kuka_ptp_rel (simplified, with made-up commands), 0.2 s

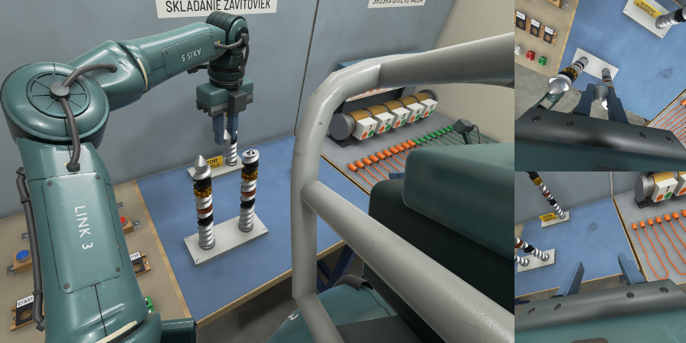R joints 128 89 -112 130 -97 55 24, 450 -293 252, 71 29 -64, 38 -92 0, 62. L joints 130 19 -118 68 -51 94 79, 519 128 314, -1 1 -100, 62 -79 -2, 25. Torso joints 316. Base. Camera 3 147 651, 75 -14 -64, -13 -99 7

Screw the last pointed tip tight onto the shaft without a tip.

R: PTP_REL {A1 -0.05, A2 0.07, A3 -0.04, A4 0.01, A5 -0.04, A6 -0.07, A7 -0.05}
L: PTP_REL {A1 1.54, A2 -4.16, A3 0.22, A4 -0.39, A5 2.98, A6 -0.25, A7 10.97}
L: GRIP(1.4)
